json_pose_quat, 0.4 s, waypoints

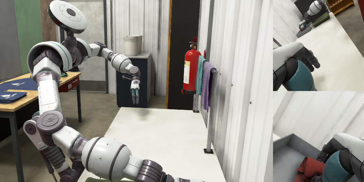R 878 -692 846, 46 1 -89, 89 1 46, 30, tips 22 32 153, 29 84 154, 5 83 154. L 455 355 923, 4 -17 -98, -26 95 -17, 76, tips 21 -10 153, 30 -106 155, 6 -106 154. Base. Camera 739 -1475 1502, -14 96 -26, 99 15 0
{"right": {"position": [0.878, -0.692, 0.846], "rotation": [0.166, 0.682, 0.692, 0.167], "gripper": 0.030, "thumb": [0.022, 0.032, 0.153], "index": [0.029, 0.084, 0.154], "middle": [0.005, 0.083, 0.154]}, "left": {"position": [0.455, 0.355, 0.923], "rotation": [0.009, -0.134, 0.987, -0.087], "gripper": 0.076, "thumb": [0.021, -0.010, 0.153], "index": [0.030, -0.106, 0.155], "middle": [0.006, -0.106, 0.154]}, "base": [0.000, 0.000, 0.000]}

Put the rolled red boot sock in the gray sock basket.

{"right": {"position": [0.878, -0.693, 0.849], "rotation": [0.166, 0.682, 0.692, 0.168], "gripper": 0.047, "thumb": [0.022, 0.021, 0.153], "index": [0.030, 0.090, 0.154], "middle": [0.006, 0.091, 0.154]}, "left": {"index": [0.030, -0.107, 0.155]}}
